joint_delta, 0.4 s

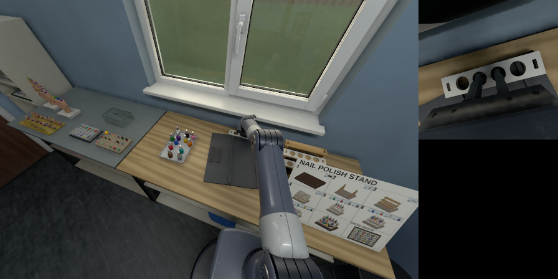R joints -16 86 28 -10 42 23, 787 180 33, 42 0 -91, -1 -100 0, 29. Torso joints 547. Base. Camera 17 180 810, 63 21 -75, 32 -95 0

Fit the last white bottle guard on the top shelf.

R500500499500502499473 B500500500
